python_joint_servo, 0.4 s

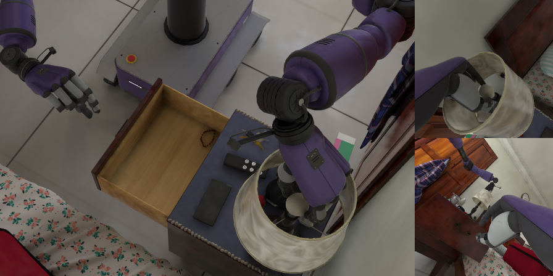R joints 35 27 -45 82 140 -50 -108, 708 14 147, 17 85 -51, -1 51 86, 13, tips 26 54 218, 37 110 219, 3 76 130, -17 70 116, -37 69 104. L joints 131 62 -108 84 65 -101 84, 813 787 579, -1 1 -100, -33 -94 -1, 29, tips 25 -45 218, 26 -122 219, 11 -79 110, -17 -76 98, -39 -73 89. Torso joints 280. Camera 1349 753 1901, -39 -17 -90, -49 87 5
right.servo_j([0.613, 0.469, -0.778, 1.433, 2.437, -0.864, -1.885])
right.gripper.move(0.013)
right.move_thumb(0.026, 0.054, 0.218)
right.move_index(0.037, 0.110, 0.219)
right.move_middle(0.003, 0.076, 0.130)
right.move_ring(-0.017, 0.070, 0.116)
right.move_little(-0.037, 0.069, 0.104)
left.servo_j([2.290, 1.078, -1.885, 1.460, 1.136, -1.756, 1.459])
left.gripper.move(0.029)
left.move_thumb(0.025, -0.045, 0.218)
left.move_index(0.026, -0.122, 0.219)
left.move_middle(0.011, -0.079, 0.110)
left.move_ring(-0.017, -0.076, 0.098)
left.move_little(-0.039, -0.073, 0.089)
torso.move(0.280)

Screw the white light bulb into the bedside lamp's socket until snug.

right.servo_j([0.614, 0.469, -0.779, 1.435, 2.436, -0.862, -1.884])
right.move_index(0.036, 0.111, 0.220)
left.servo_j([2.314, 1.241, -1.851, 1.540, 1.231, -1.444, 0.910])
left.gripper.move(0.014)
left.move_thumb(0.027, -0.068, 0.213)
left.move_index(0.029, -0.103, 0.215)
left.move_ring(-0.018, -0.076, 0.098)
left.move_little(-0.038, -0.072, 0.090)
